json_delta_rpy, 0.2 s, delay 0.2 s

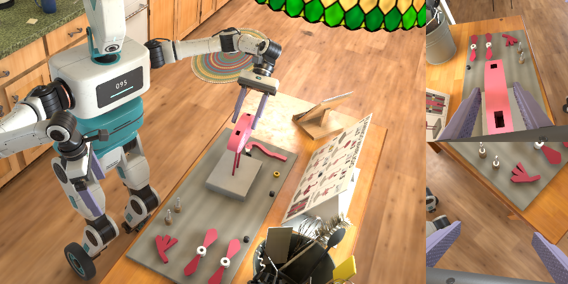R 444 -325 198, 17 20 -97, 76 -65 0, 128. L 570 171 266, 23 -67 -71, -95 -32 -1, 58. Base. Camera 1179 -774 1148, -46 60 -66, 74 67 9

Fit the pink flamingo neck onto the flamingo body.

{"left": {"position": {"x": -15.0, "y": 25.8, "z": 14.3}, "rotation": {"roll": -0.1, "pitch": -0.1, "yaw": 3.8}}}
